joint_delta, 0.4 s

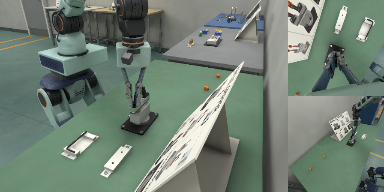R joints 0 36 -23 92 15 56 19, 540 -149 122, -1 -1 -100, -72 -69 1, 9. Torso joints 386. Base. Camera 919 -599 455, -53 70 -48, 80 60 0

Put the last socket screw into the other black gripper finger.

R413521369514597517934497 B500500500
